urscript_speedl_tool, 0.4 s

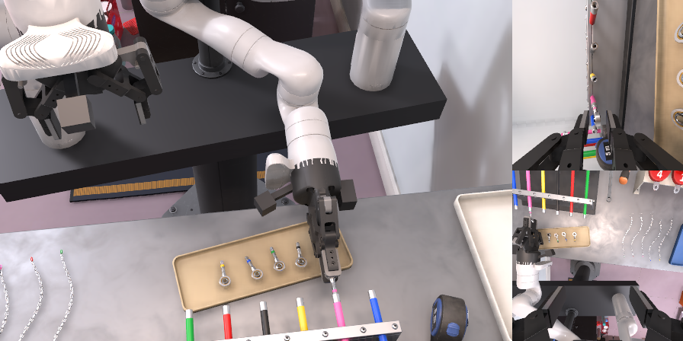R -174 455 385, 0 100 0, -97 0 -23, 85. L 99 712 337, 10 14 -98, -2 99 14, 25. Camera 1609, -1 82 57, 100 1 0

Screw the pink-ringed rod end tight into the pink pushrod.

speedl(in_tool([0.000, 0.000, 0.000, 0.00, 0.00, 0.00]), a=5) # right
rq_move(0) # right
speedl(in_tool([0.000, 0.000, 0.002, -0.01, 0.00, -1.27]), a=5) # left
rq_move(181) # left
